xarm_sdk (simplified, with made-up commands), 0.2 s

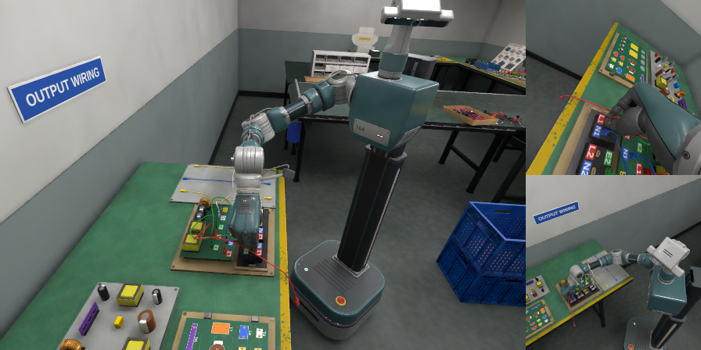R 615 59 875, -10 7 -99, 74 67 -3, 0, tips 15 38 125, 16 52 126, 6 43 64, -10 41 57, -21 41 52. Base. Camera 942 457 1425, -55 -64 -54, -78 62 5
arm.set_servo_cartesian([615.1, 58.6, 875.4, -178.4, -7.1, 132.3])
arm.set_gripper_position(0)
arm.move_thumb(14.6, 38.0, 125.4)
arm.move_index(16.4, 52.3, 125.9)
arm.move_middle(6.3, 43.4, 64.3)
arm.move_ring(-9.8, 40.9, 56.9)
arm.move_little(-21.4, 40.8, 51.6)
base.move(0.0, 0.0, 0.0)

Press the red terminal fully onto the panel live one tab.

arm.set_servo_cartesian([614.4, 56.7, 867.0, -177.6, -7.0, 132.0])
arm.move_thumb(15.7, 51.1, 121.0)
arm.move_index(18.0, 41.0, 121.8)
arm.move_middle(6.3, 43.9, 64.9)
arm.move_ring(-10.4, 41.2, 56.4)
arm.move_little(-21.2, 41.0, 51.0)
